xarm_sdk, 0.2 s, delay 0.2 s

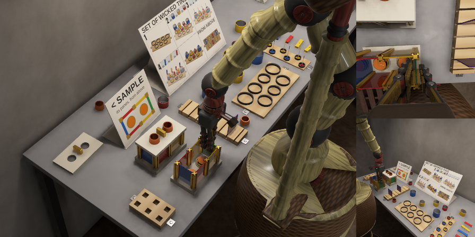R 317 83 94, 0 -1 -100, 9 -100 1, 16. Base. Camera -300 985 1398, 44 -52 -74, -75 -66 2
arm.set_servo_cartesian([316.6, 83.2, 93.9, 179.4, 0.2, 5.0])
arm.set_gripper_position(103)
base.move(0.0, 0.0, 0.0)

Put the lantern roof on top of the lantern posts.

arm.set_servo_cartesian([317.8, 83.0, 110.4, 179.5, 0.3, 5.0])
base.move(0.0, 0.2, 0.0)
